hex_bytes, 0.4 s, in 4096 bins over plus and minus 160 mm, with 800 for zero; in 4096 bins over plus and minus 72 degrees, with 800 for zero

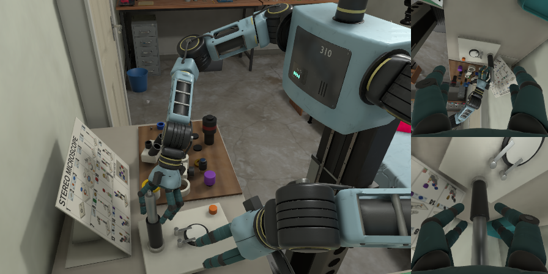R -124 664 561, -24 86 -44, 87 0 -49, 50, tips 18 -33 131, 19 33 131, -19 31 132, -19 -31 132. L 63 464 337, -25 84 49, -89 0 -46, 112, tips 19 66 131, 19 -66 131, -19 -66 131, -19 66 131. Base. Camera 811, 1 59 81, 100 -1 0

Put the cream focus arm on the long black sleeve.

7927FF7418008008008BF800800800800800800800800800800800800800800800800800800000800800800800800800800800800800800800800800800
